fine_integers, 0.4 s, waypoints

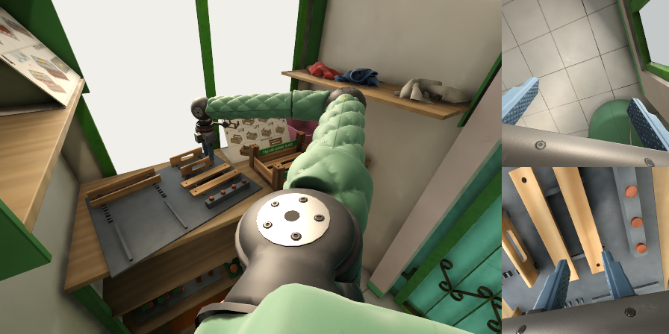R 504 -775 185, 0 0 -100, -81 58 0, 40. L 457 466 51, 6 17 -98, 25 -96 -15, 110. Base. Head -72 34. Camera 83 -86 660, 26 -79 -56, -95 -31 0
50368,-77546,18504,14347,-27921,-3,4014,45712,46592,5087,-29591,-3630,-1176,11000,0,0,0,-12522,5962

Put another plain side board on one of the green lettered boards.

63566,-70998,18514,14940,-27632,5,4014,45673,46603,5107,-29597,-3631,-1190,11000,3,-2,-1,-12516,5963
